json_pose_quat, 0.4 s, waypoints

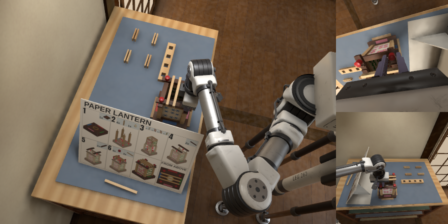R 566 -14 1001, 1 -1 -100, 1 100 -1, 25. Base. Camera 622 453 1852, 1 -44 -90, -97 -21 10
{"arm": {"position": [0.566, -0.014, 1.001], "rotation": [0.003, 0.006, 1.000, -0.003], "gripper": 0.025}, "base": [0.000, 0.000, 0.000]}

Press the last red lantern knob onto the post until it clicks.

{"arm": {"position": [0.566, -0.014, 1.015], "rotation": [-0.001, 0.006, 1.000, -0.001]}}
